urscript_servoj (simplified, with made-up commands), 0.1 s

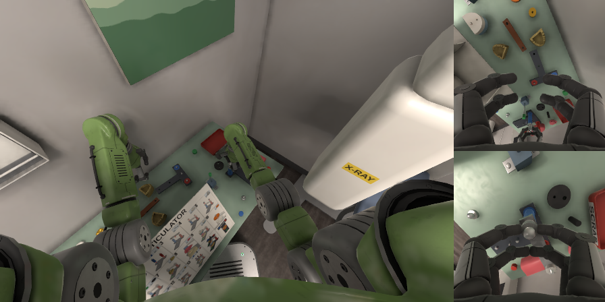R joints -13 -4 69 21 33 -105 28, 529 -95 903, 0 0 -100, 95 31 0, 18, tips 19 -17 131, 18 17 131, -18 7 125, -18 -7 126. L joints 14 -30 95 47 120 147 -65, 451 292 1063, 0 0 -100, 99 16 0, 37, tips 18 26 130, 18 -26 131, -18 -26 130, -18 26 130. Torso joints 827. Base. Head -7 56. Camera 104 -8 1662, 56 -7 -83, -12 -99 0
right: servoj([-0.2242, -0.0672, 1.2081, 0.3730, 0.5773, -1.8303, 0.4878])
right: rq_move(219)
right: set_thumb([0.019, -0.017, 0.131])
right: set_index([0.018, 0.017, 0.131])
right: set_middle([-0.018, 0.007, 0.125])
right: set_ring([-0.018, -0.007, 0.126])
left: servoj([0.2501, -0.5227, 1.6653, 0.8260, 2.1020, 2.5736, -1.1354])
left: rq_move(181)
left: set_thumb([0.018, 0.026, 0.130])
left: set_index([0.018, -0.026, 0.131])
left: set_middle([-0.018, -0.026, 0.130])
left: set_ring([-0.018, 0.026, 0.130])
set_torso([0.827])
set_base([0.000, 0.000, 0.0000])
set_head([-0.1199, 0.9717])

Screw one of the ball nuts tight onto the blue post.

right: servoj([-0.2271, -0.1127, 1.2863, 0.3175, 0.5633, -1.8001, 0.9737])
right: rq_move(249)
right: set_thumb([0.019, -0.008, 0.126])
right: set_index([0.018, 0.004, 0.125])
right: set_middle([-0.018, 0.006, 0.125])
right: set_ring([-0.018, -0.005, 0.125])
left: servoj([0.2495, -0.5214, 1.6647, 0.8253, 2.1018, 2.5735, -1.1348])
left: set_thumb([0.018, 0.026, 0.129])
left: set_index([0.018, -0.026, 0.130])
left: set_middle([-0.018, -0.025, 0.130])
set_base([0.000, 0.000, -0.0002])
